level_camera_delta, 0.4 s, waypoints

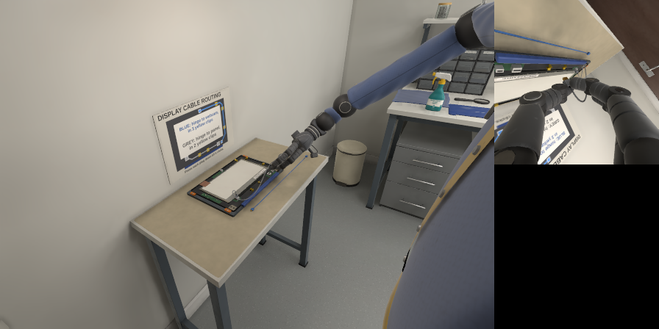R 90 535 855, -77 48 -42, 13 -52 -84, 12, tips 0 -16 179, 15 -3 167, -15 40 178. Base. Camera 1468, -3 52 85, 100 5 0

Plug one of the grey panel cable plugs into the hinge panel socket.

R482525559503493498488t500507498i500490494m500500500 B500500500
